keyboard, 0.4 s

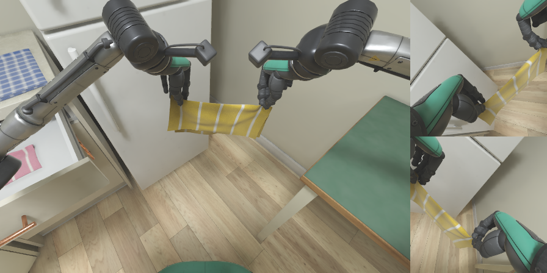R 149 299 353, 0 100 0, -15 0 99, 0, tips 17 37 123, 23 49 124, 7 46 125, -10 43 56, -22 42 51. L -58 301 371, 1 100 1, -27 1 -96, 0, tips 15 -34 123, 21 -47 124, 3 -44 123, -13 -47 122, -27 -49 109. Base. Head 0 44. Camera 497, 0 78 63, 100 0 0

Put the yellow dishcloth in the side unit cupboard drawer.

B -8 105 14.2
